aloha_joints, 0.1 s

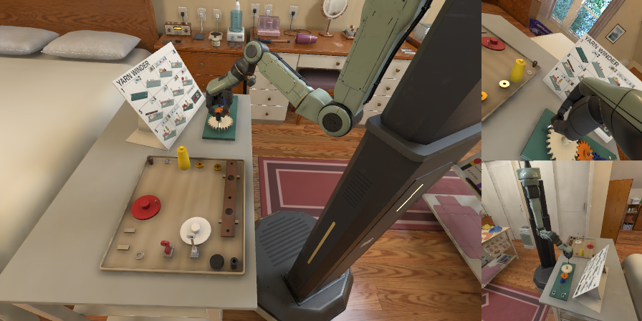R joints -19 -5 115 26 -81 -39, 437 236 123, 0 3 -100, 47 88 2, 4, tips 20 41 148, 21 73 150, 8 54 76, -13 52 67. Torso joints 713. Base. Camera -282 526 630, 62 -35 -70, -45 -89 5
[-0.340, -0.088, 2.007, 0.445, -1.413, -0.687, 0.03, 0.020, 0.041, 0.148, 0.021, 0.073, 0.150, 0.008, 0.054, 0.076, -0.013, 0.052, 0.067, 0.713, 0.000, 0.000, 0.000]

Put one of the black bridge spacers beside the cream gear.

[-0.339, -0.091, 1.988, 0.440, -1.392, -0.700, 0.00, 0.021, 0.052, 0.145, 0.023, 0.062, 0.147, 0.008, 0.053, 0.076, -0.013, 0.052, 0.067, 0.713, 0.000, 0.000, 0.000]
